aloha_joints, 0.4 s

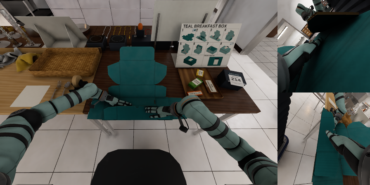R joints 18 38 -28 130 76 -95 18, 342 -120 820, -2 -5 -100, 44 90 -5, 27, tips 46 87 62, 23 121 81, 6 133 81. L joints 47 45 -61 73 146 -67 -79, 445 128 739, -6 -34 -94, 17 92 -35, 27, tips 47 -86 64, 23 -121 80, 3 -131 83. Torso joints 236. Base. Head 0 47. Camera 137 0 1351, 57 0 -82, 0 -100 0
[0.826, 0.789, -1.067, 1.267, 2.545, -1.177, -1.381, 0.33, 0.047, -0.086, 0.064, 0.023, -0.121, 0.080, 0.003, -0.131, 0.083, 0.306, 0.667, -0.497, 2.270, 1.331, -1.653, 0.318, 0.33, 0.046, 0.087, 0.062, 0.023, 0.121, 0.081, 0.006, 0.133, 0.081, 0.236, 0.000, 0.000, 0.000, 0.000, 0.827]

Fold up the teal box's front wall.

[0.839, 0.789, -1.097, 1.273, 2.492, -1.150, -1.358, 0.14, 0.046, -0.087, 0.063, 0.022, -0.109, 0.092, 0.006, -0.112, 0.100, 0.080, 0.662, -0.428, 2.401, 1.210, -1.448, 0.180, 0.32, 0.048, 0.087, 0.063, 0.022, 0.120, 0.082, -0.002, 0.130, 0.083, 0.236, 0.000, 0.000, 0.000, 0.000, 0.827]
